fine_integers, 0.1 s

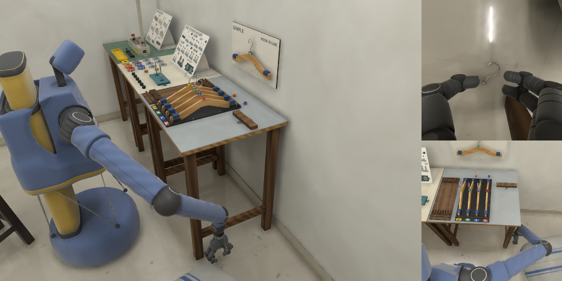R 625 -574 77, 0 0 -100, -100 -6 0, 43, tips 0 -34 159, 15 31 160, -15 31 160. Base. Camera 152 -1672 1651, 32 78 -54, 91 -40 -4
62477,-57422,7704,-22890,21505,99,4288,0,-3432,15885,1517,3093,15955,-1517,3119,15953,0,0,0

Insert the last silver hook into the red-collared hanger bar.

62340,-57160,7824,-19989,24217,119,4341,0,-3445,15838,1517,3226,15997,-1517,3219,15997,1,-2,-4
